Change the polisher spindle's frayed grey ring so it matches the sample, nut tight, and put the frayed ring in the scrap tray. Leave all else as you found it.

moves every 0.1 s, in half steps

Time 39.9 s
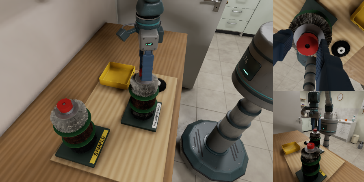C547 R509587355500600501493499600046e585467372

R510498505500542500500
R514496504500570500500
R518496500500592500500
R519498493500604500500
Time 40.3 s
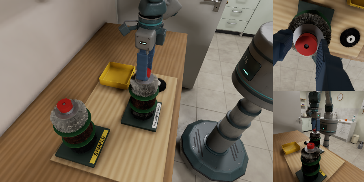C547 R511587355500600501532499595046e586465372

R519498489500610500500
R515496487500612500500
R512496484499612499500
R508498482498612499500
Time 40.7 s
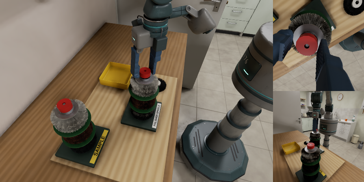C547 R514587352501600501595499531046e587464370

R504498482498612499500
R500498482498610500500
R496496484498610500500
R493496485498612501500
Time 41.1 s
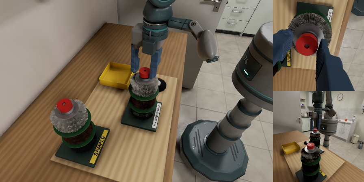C547 R514587348501600500591499459046e587465368

R488498488500612500500
R486498491500612500500
R483498493499612502500
R483496499499610502500
